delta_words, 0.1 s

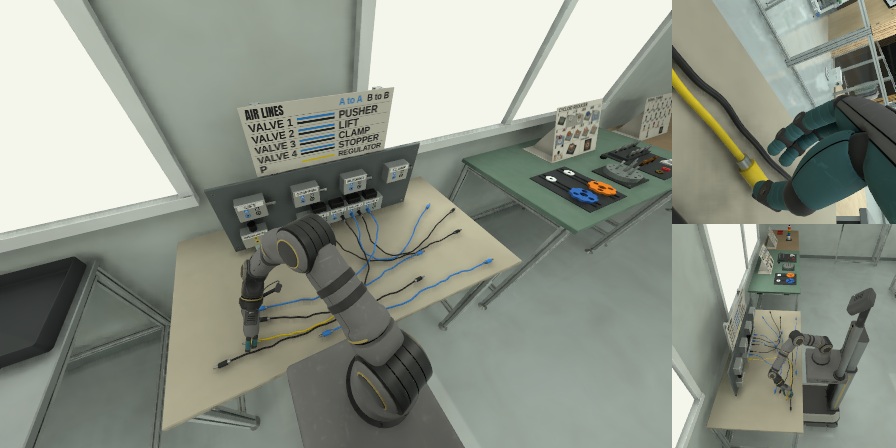R -255 727 220, -29 94 -15, 19 -10 -98, 23, tips 13 22 104, 20 57 106, 6 57 105. Base. Camera 759, 0 72 69, 100 0 0

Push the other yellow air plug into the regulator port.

R down 17 away 1 ccw 1 close 1t501500500i500500500m501500500 B500500500
